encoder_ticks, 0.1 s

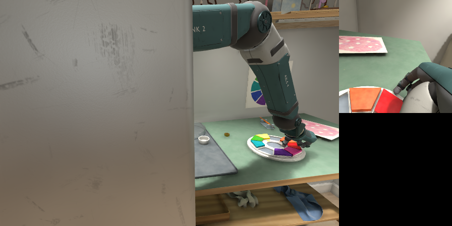R joints 71 76 71 -14 47, 325 -680 32, 51 -16 -84, -29 -96 0, 38, tips 16 10 124, 15 82 125, 7 43 71. Torso joints 744. Base. Camera -211 -99 406, 95 -8 -31, -10 -99 -6
2861,2908,2856,1887,2580,38,16,10,124,15,82,125,7,43,71,744,0,0,2048

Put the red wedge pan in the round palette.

2860,2887,2872,1895,2573,39,15,10,124,15,83,125,7,44,73,744,0,0,2048
